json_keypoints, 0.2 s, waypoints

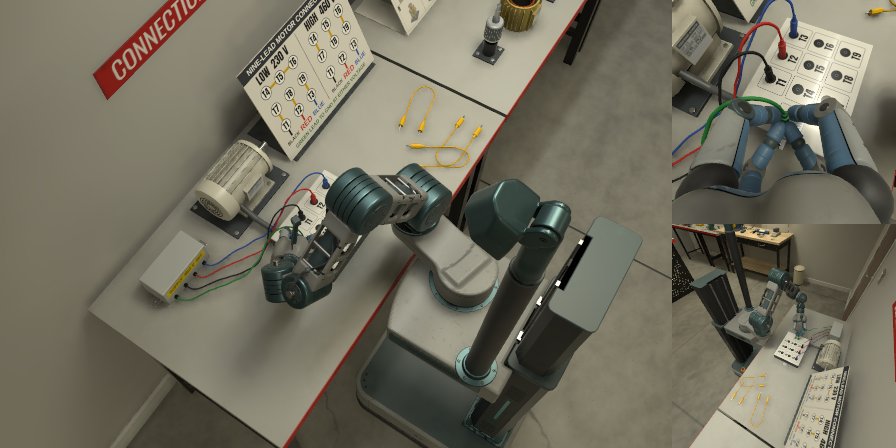R 429 118 84, 28 -61 -74, -85 19 -49, 8, tips 0 -17 156, 19 0 157, 0 10 152, -8 0 153. Base. Camera -76 613 1539, 29 -36 -89, -83 -55 -5
{"arm": {"points": [394.8, 191.8, 172.9, 440.7, 115.8, 91.0, 417.2, 121.1, 77.6], "thumb": [0.0, -16.8, 155.5], "index": [19.3, 0.0, 156.5], "middle": [0.0, 9.7, 152.4], "ring": [-8.3, 0.0, 152.6]}, "base": [0.0, 0.0, 0.000]}

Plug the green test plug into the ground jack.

{"arm": {"points": [397.2, 186.2, 168.0, 440.0, 111.0, 84.1, 423.0, 114.9, 74.3], "thumb": [0.0, -1.0, 146.2], "index": [-7.5, 0.0, 140.8], "middle": [0.0, -7.4, 140.8], "ring": [8.7, 0.0, 140.7]}}
